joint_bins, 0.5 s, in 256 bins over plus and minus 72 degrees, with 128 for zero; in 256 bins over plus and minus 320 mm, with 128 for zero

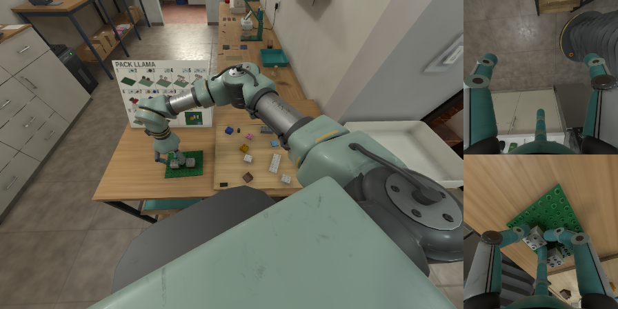R joints 85 7 -105 79 -114 87 -46, 502 28 887, -5 4 -100, 5 -100 -4, 31, tips 0 -28 146, 12 8 142, -22 16 145. L joints 17 110 1 121 -103 117 -99, 291 449 1166, 0 0 -100, 0 -100 0, 142, tips 0 82 147, 71 -41 147, -71 -41 147. Torso joints 415. Base. Head -27 56. Camera 89 -29 1438, 50 -25 -83, -45 -89 0

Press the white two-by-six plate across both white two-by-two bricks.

131 128 129 130 130 130 128 82 128 128 128 131 130 129 127 128 128 128 128 128 128 128 128 128 255 128 128 128 128 128 128 128 128 128 128 128 128 128 128 128
